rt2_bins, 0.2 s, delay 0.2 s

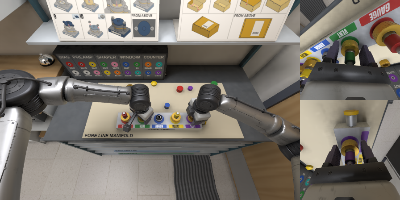R 456 -208 75, 0 0 -100, -99 -14 0, 57. L 456 37 74, 0 0 -100, 64 77 0, 57. Base. Head 0 59. Camera 228 0 604, 52 0 -85, 0 -100 0

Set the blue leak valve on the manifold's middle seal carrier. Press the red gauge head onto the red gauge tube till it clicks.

0 131 121 141 128 128 140 100 130 126 144 127 127 169 100 128 128 128 128 128
